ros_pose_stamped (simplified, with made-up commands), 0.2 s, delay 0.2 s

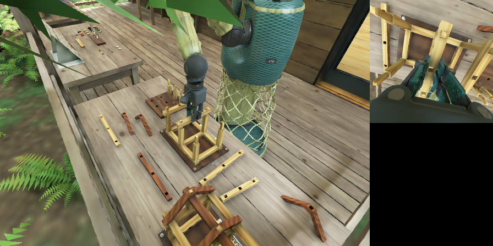R 603 -469 176, 0 0 -100, -83 -56 0, 19. Base. Camera 1246 -527 743, -72 2 -69, 3 100 0
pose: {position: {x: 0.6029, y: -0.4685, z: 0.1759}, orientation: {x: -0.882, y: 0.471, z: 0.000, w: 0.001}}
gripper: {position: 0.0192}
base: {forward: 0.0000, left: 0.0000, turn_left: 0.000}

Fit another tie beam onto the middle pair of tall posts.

pose: {position: {x: 0.6043, y: -0.4723, z: 0.1561}, orientation: {x: -0.882, y: 0.471, z: -0.003, w: -0.001}}
gripper: {position: 0.0100}
base: {forward: 0.0001, left: 0.0000, turn_left: 0.000}
